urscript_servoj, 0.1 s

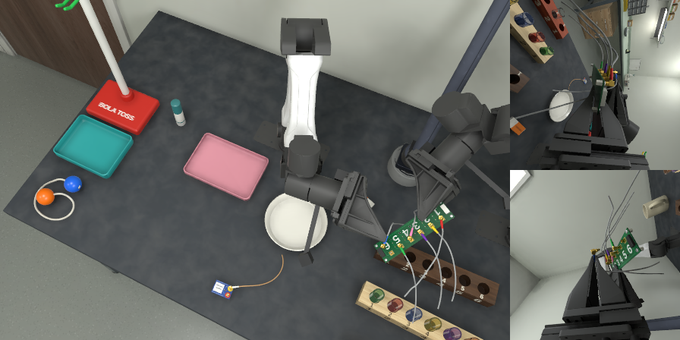R joints 25 -15 151 -70 26 -53, 314 -34 274, 0 98 18, -27 17 -95, 3. L joints 88 -15 116 38 147 -66, 235 28 264, 85 -33 -41, 24 -44 87, 4. Camera 625 -123 1048, -39 -20 -90, -44 90 -1
servoj([0.4278, -0.2607, 2.6352, -1.2205, 0.4621, -0.9169]) # right
rq_move(245) # right
servoj([1.5318, -0.2658, 2.0163, 0.6570, 2.5637, -1.1508]) # left
rq_move(242) # left

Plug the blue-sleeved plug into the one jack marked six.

rq_move(255) # right
rq_move(255) # left
